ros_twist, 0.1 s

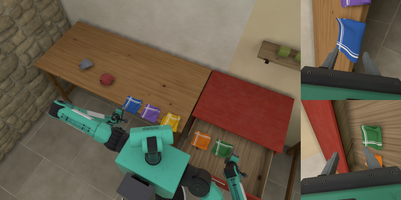R 419 -406 888, 76 1 -65, -65 -1 -76, 60. L 394 447 858, 81 0 -59, -59 -2 -81, 59. Base. Camera -218 -171 2385, 44 27 -85, 47 -88 -4

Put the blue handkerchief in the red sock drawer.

right_twist: {linear: {x: 0.000, y: 0.000, z: 0.000}, angular: {x: 0.00, y: 0.00, z: 0.00}}
right_gripper: {position: 0.060}
left_twist: {linear: {x: 0.008, y: 0.003, z: -0.056}, angular: {x: 0.01, y: -0.40, z: 0.00}}
left_gripper: {position: 0.059}
cmd_vel: {linear: {x: 0.000, y: 0.000}, angular: {z: 0.00}}
